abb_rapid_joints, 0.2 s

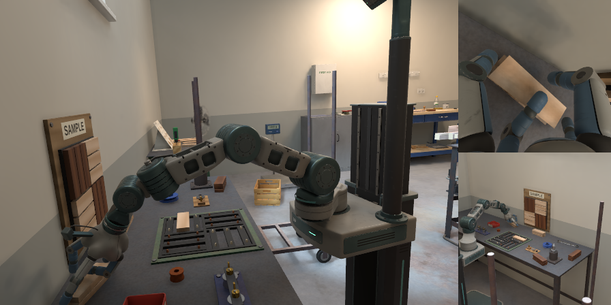R joints -42 37 57 60 19 33 106, 819 74 37, 49 -23 -84, -42 -91 0, 156, tips 0 -88 158, 41 0 158, 0 87 158, 13 0 136. Torso joints 544. Base. Camera 659 839 467, -29 -94 -19, -95 30 -6
MoveAbsJ [-42.1,36.8,56.5,59.8,19.0,33.0,105.7], vmax, fine, tool0;
g_MoveTo 155.9;
Set_thumb [0.0,-87.6,157.7];
Set_index [41.3,0.0,157.6];
Set_middle [0.0,87.3,157.7];
Set_ring [12.6,0.0,135.9];
Set_torso [543.7];
Set_base [0.0,0.0,0.0];

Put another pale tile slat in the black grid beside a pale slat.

MoveAbsJ [-42.2,37.0,56.8,60.2,18.8,32.3,105.9], vmax, fine, tool0;
Set_thumb [0.0,-88.1,157.7];
Set_index [40.9,0.0,157.5];
Set_middle [0.0,87.8,157.2];
Set_ring [12.7,0.0,135.9];
